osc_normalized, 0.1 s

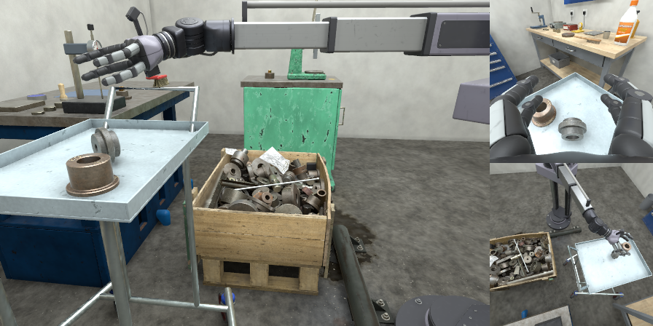R 556 956 817, -8 96 -26, 100 9 0, 100, tips 19 -58 147, 18 58 147, -18 58 147, -18 -58 147. Camera -153 1117 868, 74 -57 -36, -61 -79 -1

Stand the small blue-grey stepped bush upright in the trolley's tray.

[-0.001, 0.000, -0.073, -0.029, -0.003, -0.001, -0.59, 0.000, 0.000, 0.000, 0.000, 0.000, 0.000, 0.000, 0.000, 0.000, 0.000, 0.000, 0.000]
